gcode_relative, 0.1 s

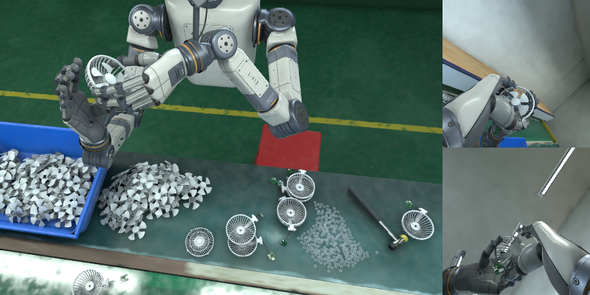R 434 -126 566, -13 76 64, -1 -65 76, 96, tips 15 -12 123, 21 106 124, 4 106 125, -13 107 122, -28 104 102. L 432 -113 586, 16 -99 -5, -97 -15 -20, 76, tips 15 -3 124, 21 -95 125, 4 -94 125, -13 -89 122, -28 -90 109. Camera 797 164 1006, -50 -12 -86, -14 99 -5

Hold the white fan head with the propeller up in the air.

T1 G91 G1 X-0.4 Y4.1 Z3.3
T2 G91 G1 X0.0 Y0.0 Z0.0 A0.0 B0.0 C0.0 S61.0
